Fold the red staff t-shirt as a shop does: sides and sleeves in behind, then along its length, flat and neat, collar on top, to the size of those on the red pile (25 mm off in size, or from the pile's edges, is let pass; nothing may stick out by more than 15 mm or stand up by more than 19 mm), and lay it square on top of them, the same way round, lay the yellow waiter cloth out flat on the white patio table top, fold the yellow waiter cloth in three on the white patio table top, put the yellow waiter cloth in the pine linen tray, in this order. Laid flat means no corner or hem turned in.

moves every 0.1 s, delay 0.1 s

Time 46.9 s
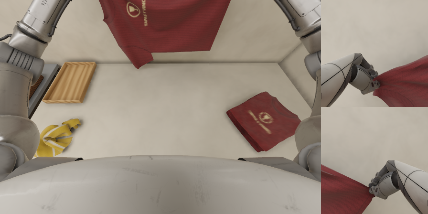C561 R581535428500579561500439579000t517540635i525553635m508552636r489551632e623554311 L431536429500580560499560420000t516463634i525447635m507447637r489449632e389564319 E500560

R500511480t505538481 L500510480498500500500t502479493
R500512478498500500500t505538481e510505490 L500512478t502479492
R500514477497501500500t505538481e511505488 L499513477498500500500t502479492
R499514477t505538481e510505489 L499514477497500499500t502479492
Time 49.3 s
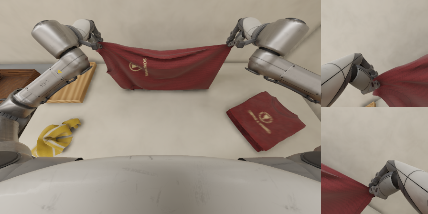C561 R581582377500588548501452588000t517540635i525553635m508552636r489551632e646572273 L431583377500588548500548412000t516463634i525447635m507447637r489449632e367592284 E500560

R500518480t505538481 L500518480t502479492
R500518480498500499500t505538481 L499518480498500500500t502479492
R500519480t505538481 L499519481t502479492
R500519481499500500500t505538481 L500519481498500500500t502479492
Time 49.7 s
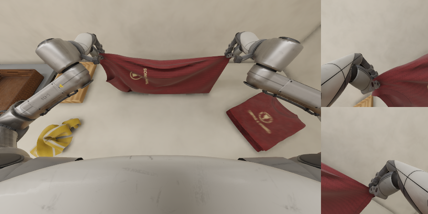C561 R581590368500589546500454589000t517540635i525553635m508552636r489551632e648576266 L431591369500589546500546411000t516463634i525447635m507447637r489449632e366597276 E500560

R500519481498500500500t505538481 L500519480t502479492
R500519481t505538481e502505486 L500518480499500500500t502479493
R500518480499500500500t505538481 L500519481499500500500t502479493
R500518480499500500500t505538481 L500519481498500500500t502479493
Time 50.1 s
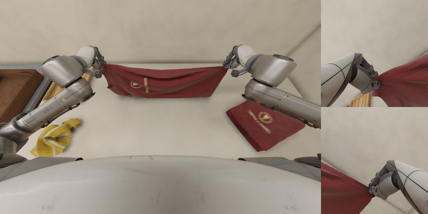C561 R581599360500590544500456590000t517540635i525553635m508552636r489551632e649579259 L431600361500590545500545410000t516463634i525447635m507447637r489449632e365602267 E500560

R500519480498500500500t505538481 L500519480t502479492e498506481
R499519481t505538481 L499519480499500500500t502479492
R499519481499500500500t505538481 L499519481499500500500t502479492
R500518482499500500500t505538481 L500518482498500500500t502479492
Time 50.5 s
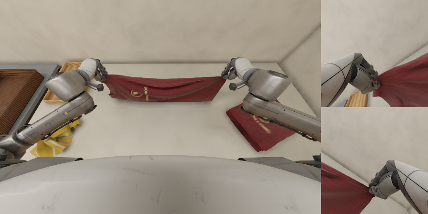C561 R581608352500590543501457590000t517540635i525553635m508552636r489551632e649583251 L431609353500590543500543410000t516463634i525447635m507447637r489449632e365605258 E500560

R501517483499500500500t505538481 L500517483t502479492e488486489
R500516484499500500500t505538481 L501515485t502479493e469450503
R499513487499500500500t505538481 L500512487499500500500t502479493e466434513
R499510490499500500500t505538481 L498510489t502479493e478448512
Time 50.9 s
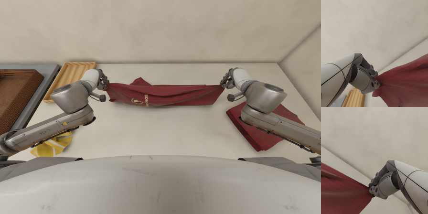C561 R581615346500591542501458591000t517540635i525553635m508552636r489551632e648587245 L431616347500591542500542409000t516463634i525447635m507447637r489449632e355590257 E500560

R500508491t505538481 L498508491t502479492e488468507
R501505493t505538481 L499505494t502479492e494481505
R501503495t505538481 L500502496t502479492e496489503
Rt505538481 Lt502479492
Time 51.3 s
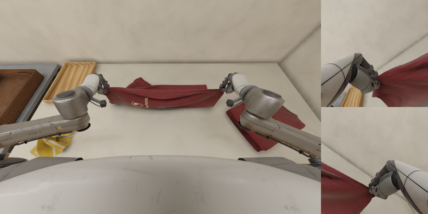C561 R581618343500591541501459591000t517540635i525553635m508552636r489551632e648588241 L431619344500591541500541409000t516463634i525447635m507447637r489449632e352581259 E500560

Rt505538481 Lt502479492
Rt505538481 Lt502479493
Rt505538481 Lt502479493
Rt505538481 Lt502479493
Rt505538481 Lt502479492
Rt505538481 Lt502479492
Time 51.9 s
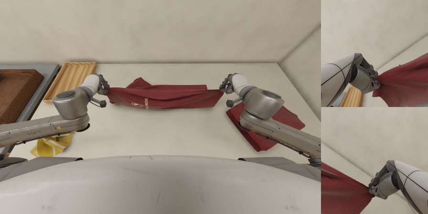C561 R581618343500591541501459591000t517540635i525553635m508552636r489551632e648588241 L431619344500591541500541409000t516463634i525447635m507447637r489449632e352580259 E500560

Rt505538481 Lt502479492
Rt505538481 Lt502479492
Rt505538481 Lt502479492
Rt505538481 Lt502479493 B499500500
Rt505538481 Lt502479493 B490500500
Rt505538481 Lt502479493 B475500500
Rt505538481 Lt502479492 B461500500
Rt505538481 Lt502479492 B455500500
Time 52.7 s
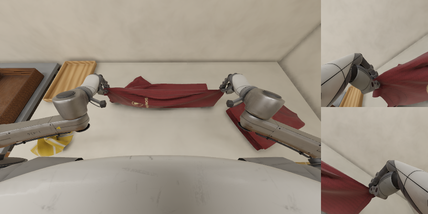C561 R581618342500591540501460591000t517540635i525553635m508552636r489551632e648587236 L431619343500591540500540409000t516463634i525447635m507447637r489449632e352580254 E500560

R500498495t505538481 Lt502479492 B458500500
Rt505538481 Lt502479492 B470500500
Rt505538481 Lt502479492 B486500500
Rt505538481 L499503507t502479493
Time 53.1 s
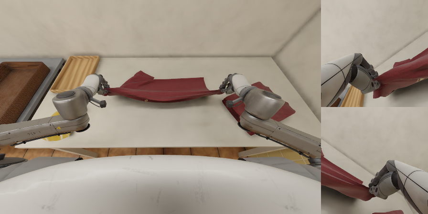C560 R581617344500591542501458591000t517540635i525553635m508552636r489551632e648588244 L431618345500591542500542409000t516463634i525447635m507447637r489449632e352581262 E500560

R500502506499500500500t505538481 Lt502479493
Rt505538481 Lt502479493
Rt505538481 L500497495t502479492
Rt505538481 Lt502479492
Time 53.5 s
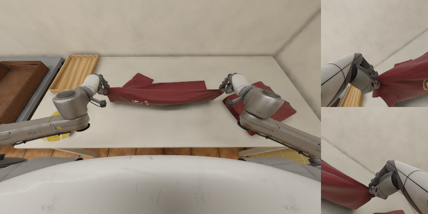C561 R581618343500591540501460591000t517540635i525553635m508552636r489551632e648588241 L431619344500591541500541409000t516463634i525447635m507447637r489449632e352580258 E500560

Rt505538481 Lt502479492
R500500500t505538481 Lt502479492
Rt505538481 Lt502479492
Rt505538481 Lt502479493
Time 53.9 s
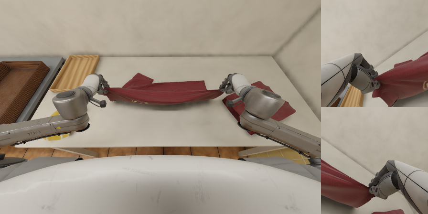C561 R581618343500591541501459591000t517540635i525553635m508552636r489551632e648588242 L431619344500591541500541409000t516463634i525447635m507447637r489449632e352580259 E500560

Rt505538481 Lt502479493
Rt505538481 Lt502479492
R500500498t505538481 L500500498t502479492
R500502498t505538481 L500502498t502479492
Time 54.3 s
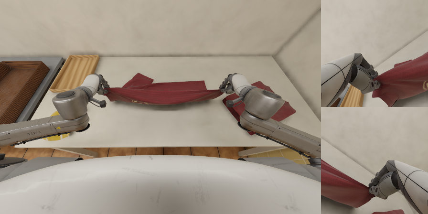C561 R581618343500591541501459591000t517540635i525553635m508552636r489551632e648588241 L431618344500591541500541409000t516463634i525447635m507447637r489449632e352580259 E500560

R500504497t505538481 L500504497t502479492
R500506495t505538481 L499506495t502479493
R500509493t505538481 L499508493499500500500t502479493
R500511492499500500500t505538481 L500511491t502479493
